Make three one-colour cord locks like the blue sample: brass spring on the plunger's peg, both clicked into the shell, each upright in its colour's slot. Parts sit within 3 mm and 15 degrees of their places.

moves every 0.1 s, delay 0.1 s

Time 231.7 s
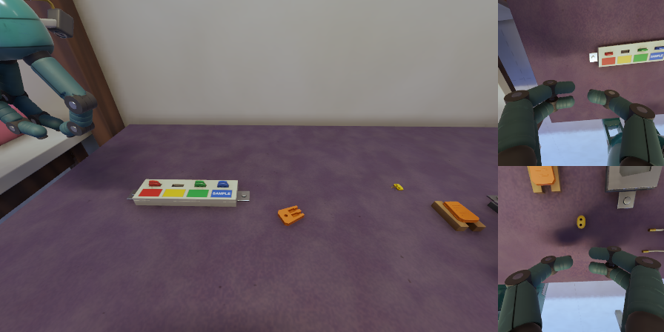C536 R594554267500600500600500499021t500481629i512518630m488518630e643463221 L442529301500600500599500484016t500517630i512484630m488484630e382467257 E500536

hold
R500501500
hold
Rt500501500i500499500
R500495501500505500500m500499500
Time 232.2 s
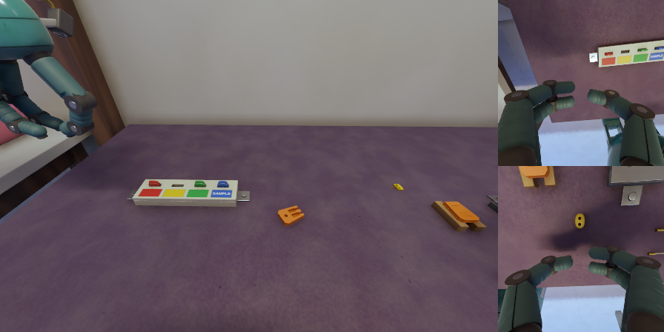C536 R594557266500600500600500499021t500481629i512518630m488518630e644465221 L442529300500600500599500484016t500517630i512484630m488484630e382467257 E500536

R500489502500513500500
R500487504500527500500
R501489505500541500500
R501493506500548500500
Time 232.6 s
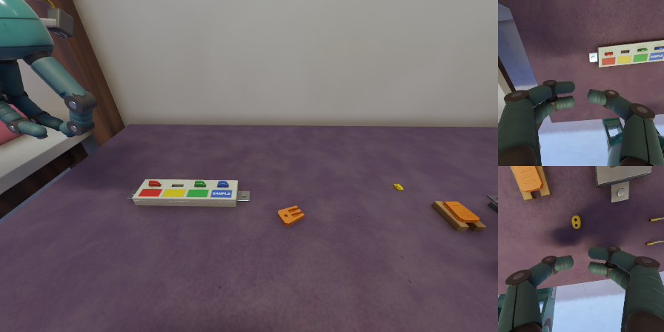C536 R594553267500600500598500478019t500481629i512517630m488517630e643463221 L442529300500600500599500484016t500517630i512484630m488484630e382467257 E500536

R501495506500550500500
R500497506499550500500m500501500e500500503
R501499506500550500500
R501500506500551500500
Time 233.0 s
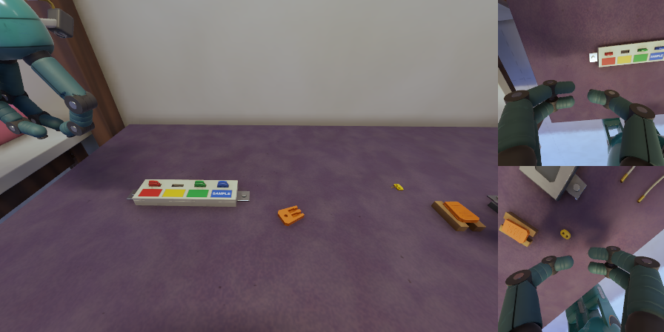C536 R595551270500600500558500419019t500481629i512517630m488517630e643463221 L442529300500600500599500484016t500517630i512484630m488484630e382467257 E500536

R501501506500551500500
R500502506500550500500
R500503506500550500500
R500503506500551500500
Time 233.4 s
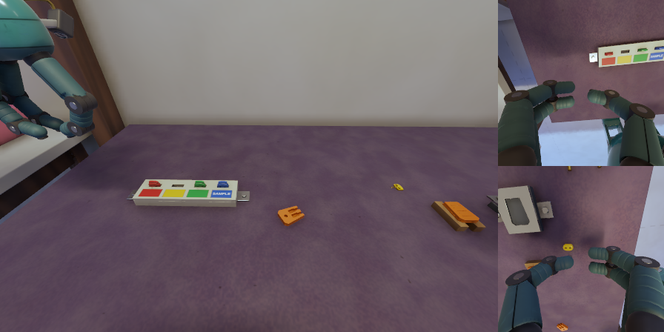C536 R595551272500600500487500401019t500481629i512517630m488518630e643465222 L442529300500600500599500484016t500517630i512484630m488484630e382467257 E500536

R501504506499551500500
R501506506499550500500
R500508506500551500500
R500510506500551500500
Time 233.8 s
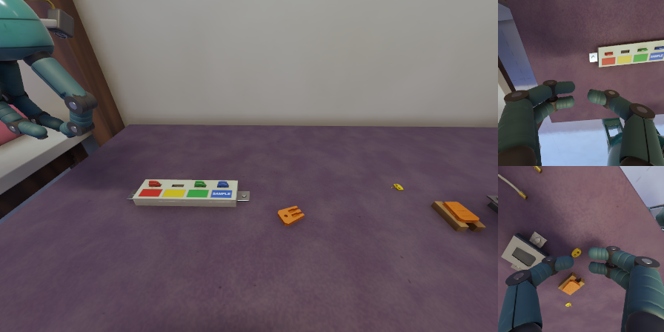C536 R595553275500600500423500436019t500481629i512517630m488518630e643469224 L442529300500600500599500484016t500517630i512484630m488484630e382467257 E500536

R501512506500550499500e499513504
R500514505500539500500e499512503
R500515503500525500500e498512503
R500510501500513500500
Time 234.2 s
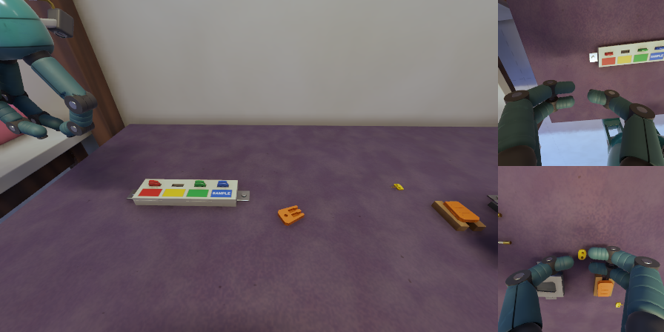C536 R595558277500600500400500500019t500481629i512517630m488518630e642475225 L442529301500600500599500484016t500517630i512484630m488484630e382467257 E500536

hold
R500501500
hold
hold
R500500501500499500500
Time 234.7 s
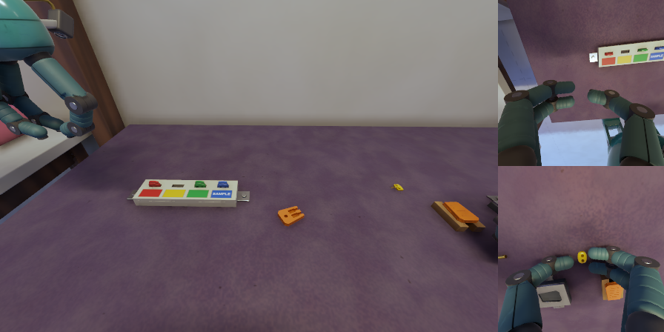C536 R595561278500600500401500511019t500481629i512517630m488518630e642477225 L442529300500600500599500484016t500517630i512484630m488484630e383467257 E500536

R501500501500498500500
R501501501
R501504501
R500506500
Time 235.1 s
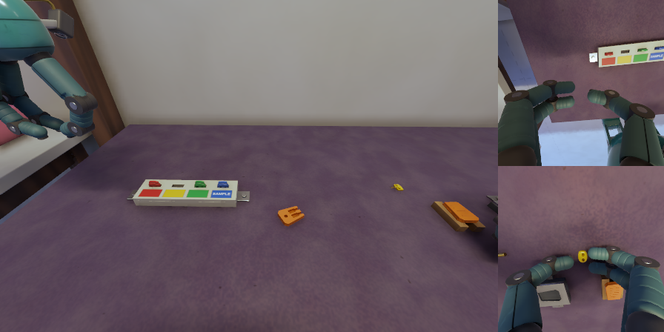C536 R596561278500600500400500510019t500481629i512517630m488518630e642477225 L442529300500600500599500484016t500517630i512484630m488484630e382467257 E500536

R500506500
R500506500
R500506500
R500500500
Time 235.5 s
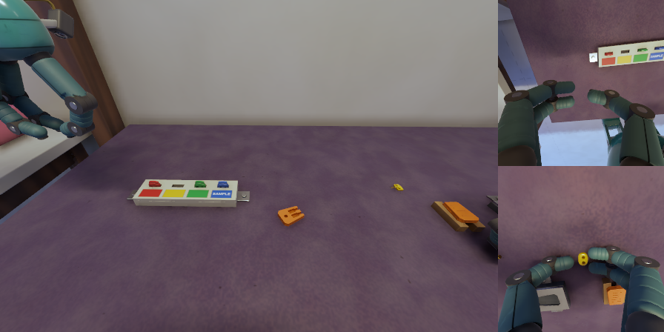C536 R596563278500600500400500509019t500482629i512517630m488518630e642479226 L442529300500600500599500484016t500517630i512484630m488484630e382467257 E500536

Rm500500501
hold
hold
R500500500
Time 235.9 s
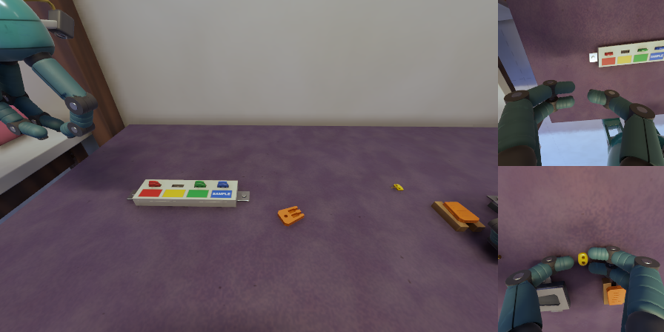C536 R596563278500600500400500509019t500482629i512517630m488518630e642479226 L442529300500600500599500484016t500517630i512484630m488484630e382467257 E500536

hold
Rt500505500i500495500m500495500
R500500500500499500500
R500501500m500495500
Rt500503500i500495500m500495500
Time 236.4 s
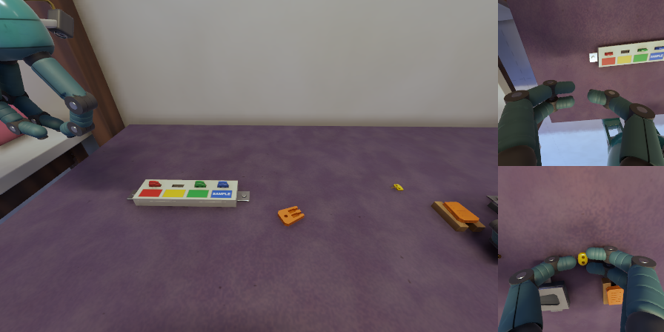C536 R596563278500600500400500509011t500486629i512514630m488514630e642479226 L442529300500600500599500484016t500517630i512484630m488484630e383467257 E500536

Rt500503500i500495500m500495500
Rm500495500
Rt500499500i500501500m500501500
R501501500t500501499i500499499m500499499
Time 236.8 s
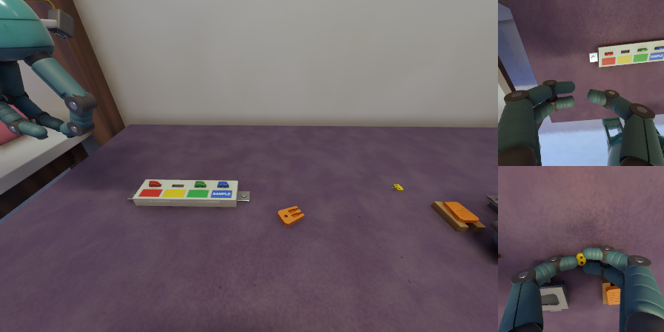C536 R595563278500600500400500508006t500487629i512511631m488510631e642479226 L442529300500600500599500484016t500517630i512484630m488484630e383467257 E500536

Rt500502498i500498498
Ri500497499m500497499
R500500500
hold
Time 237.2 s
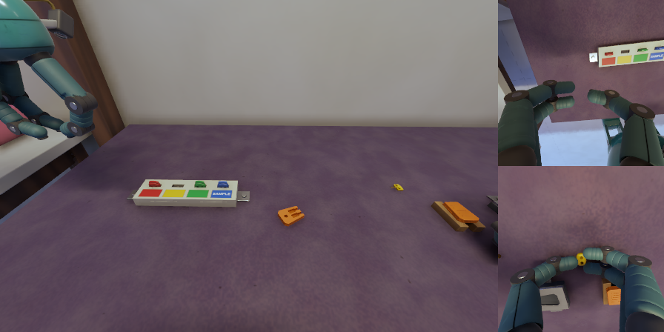C536 R596563278500600500400500508006t500487628i512511630m488510630e642479226 L442529300500600500599500484016t500517630i512484630m488484630e383467257 E500536

hold
R500496500500499500500
R500492500500498500500
R499486502500492500500
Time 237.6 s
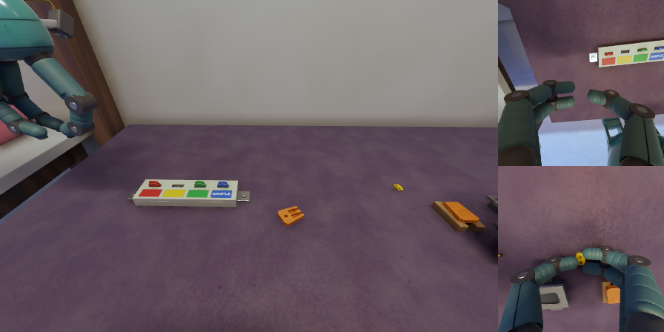C536 R596562278500600500400500508005t500487628i512510630m488509630e642479226 L442529300500600500599500484016t500517630i512484630m488484630e382467257 E500536

R497481505500484500500
R494477510500470500500
R492476514500456500500
R492479516500450500500
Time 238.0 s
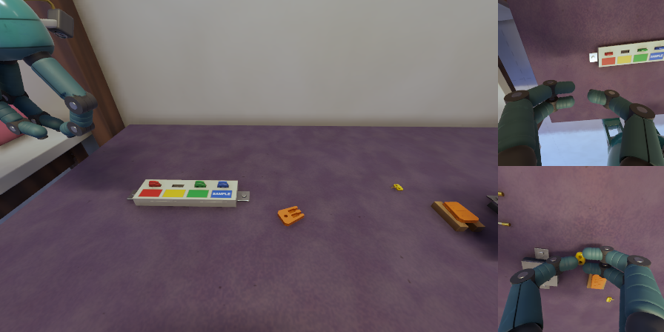C536 R594553281500600500403500474005t500487628i512510630m488509630e642475227 L442529301500600500599500484016t500517630i512484630m488484630e382467257 E500536

R492484516500449500500
R491488516500448500500
R491491516500449500500
R491492515500449500500
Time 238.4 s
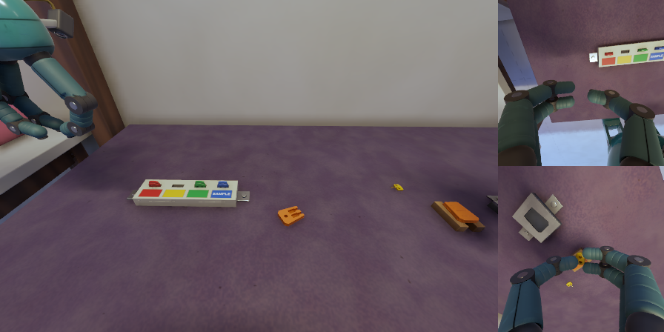C536 R590547288500600500447500415005t500487628i512510630m488509630e640475233 L442529300500600500599500484016t500517630i512484630m488484630e382467257 E500536

R491494515500449500500
R492495515500448500500
R492496516501448500500
R491497516501449500500
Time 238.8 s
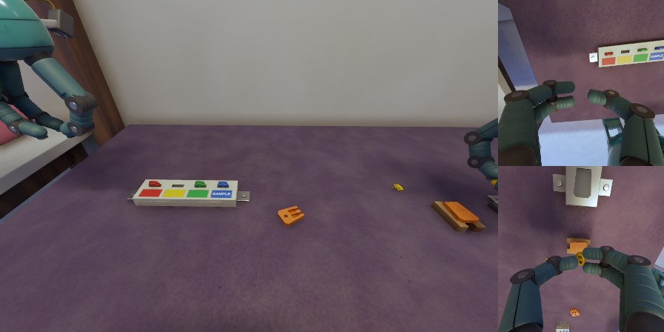C536 R586544295500600500521500402005t500487628i512510630m488509630e637478240 L442529301500600500599500484016t500517630i512484630m488484630e382467257 E500536

R491498516500449500500
R491499515500449500500
R492500515500449500500
R492501516500448501500
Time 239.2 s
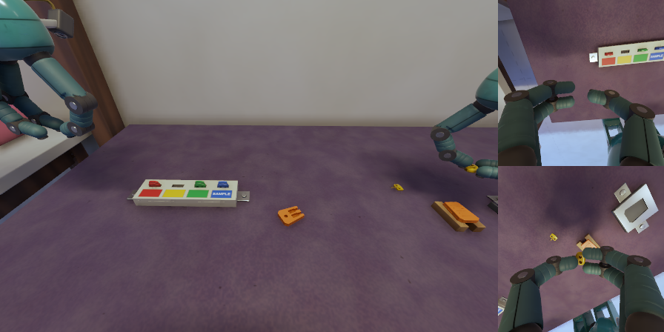C536 R583544301500600500582500443005t500487628i512510630m488509630e633480246 L442529300500600500599500484016t500517630i512484630m488484630e383467257 E500536

R491502516500448501500t500502500i500497498
R491504515500449500500
R491505516501449500500
R492507515501448500500
